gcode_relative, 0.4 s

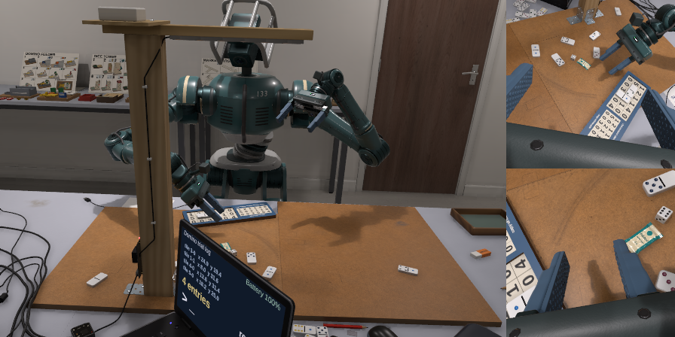R 489 -53 77, 5 71 -70, 100 -6 0, 46. L 370 167 334, 62 -57 -55, -66 -75 4, 110. Base. Camera 1583 71 646, -93 -2 -36, -3 100 3

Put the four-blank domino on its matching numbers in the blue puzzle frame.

T1 G91 G1 X65.3 Y11.3 Z0.5 A2.8 B0.1 C-14.7 S45.6
